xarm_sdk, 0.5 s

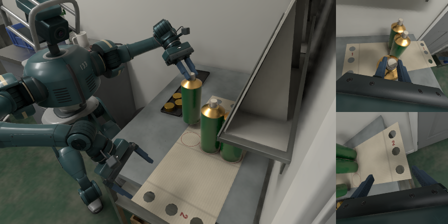R 622 -67 106, 44 38 -82, 23 -92 -31, 105. L 502 306 245, 77 -8 -64, -10 -99 0, 27. Base. Camera 983 -248 656, -59 52 -63, 70 72 -6
right.set_servo_cartesian([622.0, -66.7, 106.1, -159.2, -29.3, 3.3])
right.set_gripper_position(811)
left.set_servo_cartesian([502.4, 305.7, 244.5, 179.9, -50.4, -5.7])
left.set_gripper_position(211)
base.move(0.0, 0.0, 0.0)

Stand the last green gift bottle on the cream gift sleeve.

right.set_servo_cartesian([621.8, -66.8, 106.7, -159.2, -29.3, 3.3])
left.set_servo_cartesian([507.5, 297.6, 246.0, 180.6, -50.5, -6.7])
left.set_gripper_position(134)
base.move(0.0, 0.2, 0.0)
